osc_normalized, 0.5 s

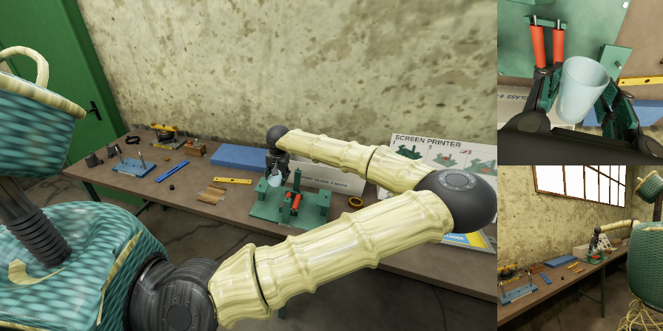R 642 -353 162, 29 2 -96, 33 94 12, 57. Base. Camera -130 -387 762, 80 16 -57, 16 -99 -4

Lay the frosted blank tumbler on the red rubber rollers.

[-0.136, -0.364, -0.293, -0.185, -0.059, 0.163, 0.08, 0.000, 0.000, 0.000]
